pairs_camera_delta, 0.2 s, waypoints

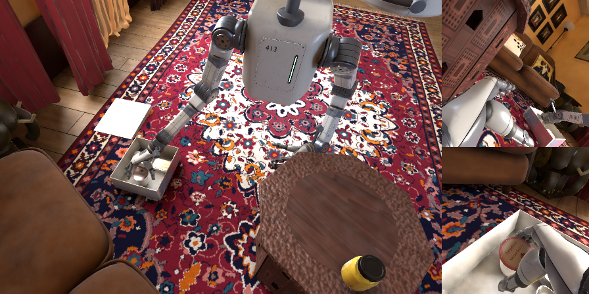R -356 133 1169, -9 88 46, -100 -5 -8, 92, tips 15 -6 124, 21 100 125, 4 101 125, -12 101 122, -28 101 104. L 221 25 1081, -98 -11 16, 19 -61 77, 96, tips 15 12 123, 21 -106 124, 4 -106 125, -13 -107 122, -28 -104 102. Camera 1072, 3 -61 -79

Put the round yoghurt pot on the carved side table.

R: position x=+0 y=+0 z=+0 rotation rx=-0.2 ry=+0.1 rz=-0.3 grip=-37 thumb thumb_x=+0 thumb_y=+22 thumb_z=+0 index index_x=+0 index_y=-21 index_z=+0 middle middle_x=+0 middle_y=-21 middle_z=+0 ring ring_x=+0 ring_y=-21 ring_z=+0 little little_x=+1 little_y=-17 little_z=+5 | L: position x=+0 y=+0 z=+0
